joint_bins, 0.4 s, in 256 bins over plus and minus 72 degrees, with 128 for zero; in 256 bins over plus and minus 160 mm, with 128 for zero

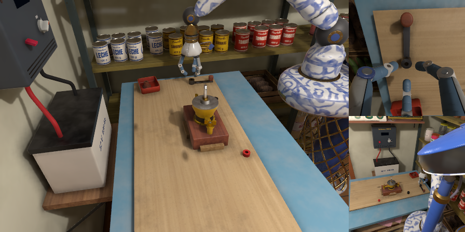R joints 26 44 8 83 -7 54 -74, 568 -187 77, 0 0 -100, 53 85 0, 39, tips 0 -28 147, 24 14 147, -24 14 147. Torso joints 554. Base. Camera 771 828 593, -9 -80 -60, -99 14 -5

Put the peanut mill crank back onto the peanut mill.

128 128 128 127 128 128 129 71 128 128 128 128 128 128 128 128 128 128 128 128 128
